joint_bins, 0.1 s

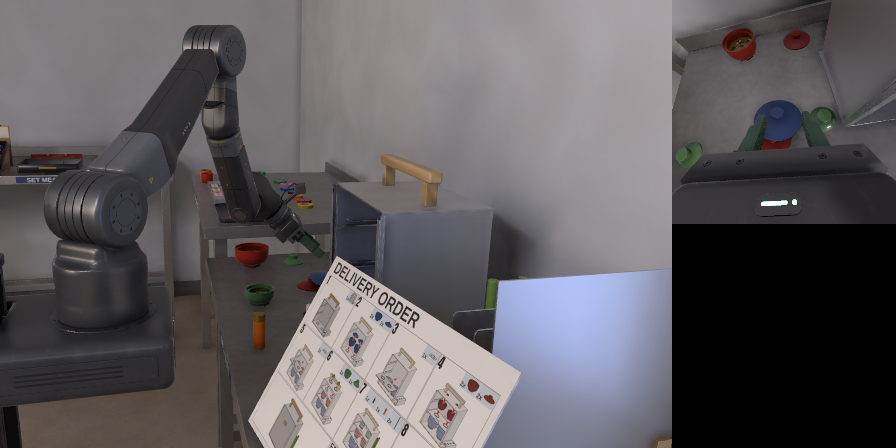R joints -51 60 95 -101 35 -30, 533 411 877, 73 0 -69, -7 -99 -8, 50. Torso joints 508. Base. Camera 167 -1004 1306, 27 93 -24, 96 -28 3

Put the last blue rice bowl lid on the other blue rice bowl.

127 129 120 148 125 113 117 128 128 128 128
